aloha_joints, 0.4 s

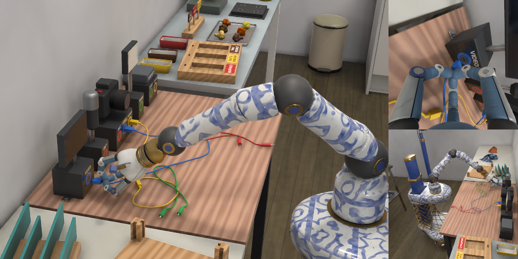R joints -44 44 -37 92 27 4 56, 732 149 44, 76 -5 -64, 34 -81 47, 0, tips 0 -9 133, 5 3 131, -8 4 132. Torso joints 410. Base. Camera 176 1529 989, 20 -86 -47, -97 -24 3
[-0.765, 0.772, -0.638, 1.614, 0.469, 0.065, 0.984, 0.00, 0.000, -0.009, 0.133, 0.005, 0.003, 0.131, -0.008, 0.004, 0.132, 0.410, 0.000, 0.000, 0.000]

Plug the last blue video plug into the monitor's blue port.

[-0.769, 0.766, -0.596, 1.725, 0.428, -0.197, 0.933, 0.00, 0.000, 0.002, 0.124, -0.007, -0.004, 0.120, 0.008, -0.005, 0.119, 0.410, 0.000, 0.000, 0.000]
